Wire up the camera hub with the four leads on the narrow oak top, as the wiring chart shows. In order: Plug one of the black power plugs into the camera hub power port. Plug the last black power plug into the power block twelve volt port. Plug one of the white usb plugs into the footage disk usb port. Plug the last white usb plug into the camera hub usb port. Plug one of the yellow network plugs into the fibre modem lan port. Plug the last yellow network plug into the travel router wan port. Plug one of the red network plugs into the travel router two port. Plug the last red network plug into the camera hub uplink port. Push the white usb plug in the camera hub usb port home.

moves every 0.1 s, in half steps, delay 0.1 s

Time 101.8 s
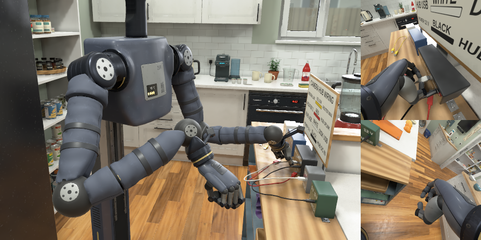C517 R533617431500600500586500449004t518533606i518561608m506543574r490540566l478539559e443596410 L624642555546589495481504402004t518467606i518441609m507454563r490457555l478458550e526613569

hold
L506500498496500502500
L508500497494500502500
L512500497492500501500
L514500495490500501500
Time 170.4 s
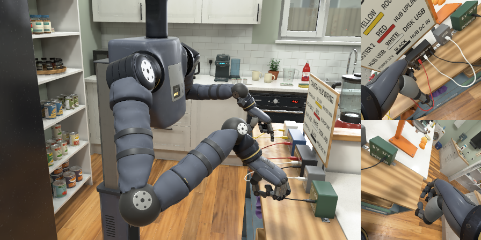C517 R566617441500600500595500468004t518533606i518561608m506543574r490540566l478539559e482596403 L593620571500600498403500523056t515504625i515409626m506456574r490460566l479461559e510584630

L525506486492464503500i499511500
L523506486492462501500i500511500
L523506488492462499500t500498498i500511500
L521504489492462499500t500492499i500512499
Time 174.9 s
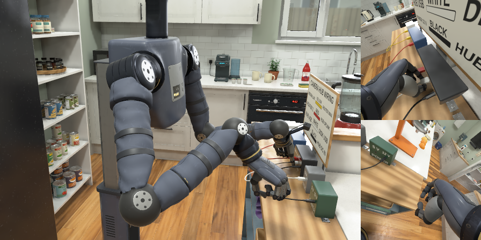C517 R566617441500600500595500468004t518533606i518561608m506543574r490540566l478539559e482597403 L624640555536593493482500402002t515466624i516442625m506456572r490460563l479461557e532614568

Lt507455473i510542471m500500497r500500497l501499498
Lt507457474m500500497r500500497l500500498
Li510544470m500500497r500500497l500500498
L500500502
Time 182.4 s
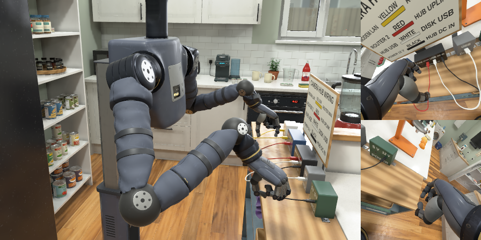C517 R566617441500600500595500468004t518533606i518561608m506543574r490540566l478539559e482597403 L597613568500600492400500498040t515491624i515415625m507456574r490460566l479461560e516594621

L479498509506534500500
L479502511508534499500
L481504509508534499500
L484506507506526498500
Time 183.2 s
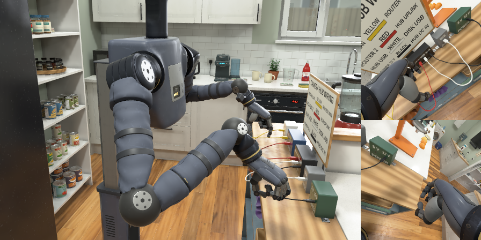C517 R566617441500600500595500468004t518533606i518561608m506543574r490540566l478539559e482597403 L591615571500600499405500532040t515491624i515415625m507456574r490460566l479461560e508585629

hold
hold
hold
hold
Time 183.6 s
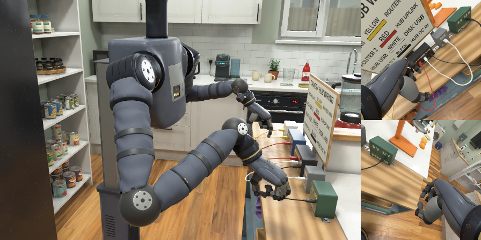C517 R566617441500600500595500468004t518533606i518561608m506543574r490540566l478539559e482597403 L591615571500600499405500532040t515491624i515415625m507456574r490460566l479461560e508585629

hold
hold
hold
hold
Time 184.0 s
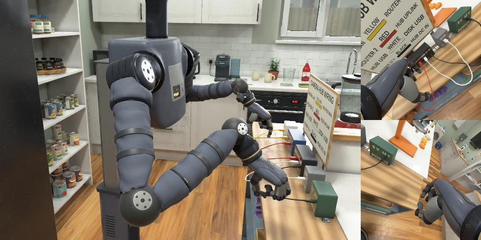C517 R566617441500600500595500468004t518533606i518561608m506543574r490540566l478539559e482597403 L591615571500600499405500532040t515491624i515415625m507456574r490460566l479461560e508585629

done
